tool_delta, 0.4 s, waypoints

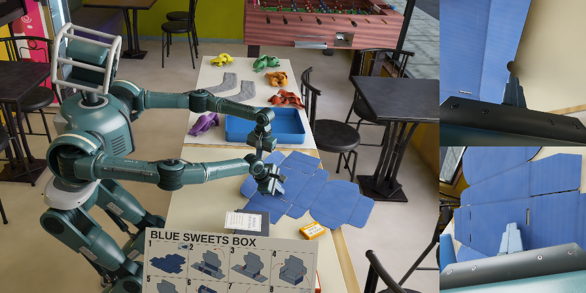R 258 935 1160, 58 77 26, -26 48 -84, 0. L 188 915 1331, -3 100 2, -87 -3 50, 0. Base. Camera 964, 2 54 84, 100 -3 0

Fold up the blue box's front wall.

R490509516498497500501 L503448477538501501502 B500500500
